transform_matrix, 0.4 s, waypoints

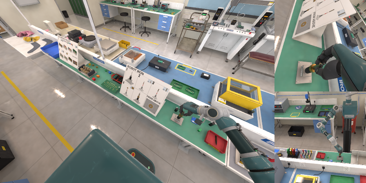R 522 -87 130, 0 1 -100, 42 91 1, 6, tips 15 37 125, 23 57 125, 6 58 125, -10 43 56, -22 42 51. Base. Camera 114 37 757, 49 34 -80, 56 -83 0
matrix: -0.909 0.416 -0.003 0.522 0.416 0.909 0.008 -0.087 0.006 0.006 -1.000 0.130; gripper: 0.006; thumb: 0.015 0.037 0.125; index: 0.023 0.057 0.125; middle: 0.006 0.058 0.125; ring: -0.010 0.043 0.056; little: -0.022 0.042 0.051
base: 0.000 0.000 0.000

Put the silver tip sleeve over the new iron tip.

matrix: -0.916 0.401 -0.004 0.522 0.400 0.916 0.009 -0.087 0.007 0.007 -1.000 0.128; gripper: 0.005; thumb: 0.015 0.036 0.125; index: 0.023 0.058 0.125; ring: -0.010 0.042 0.056; little: -0.021 0.041 0.052
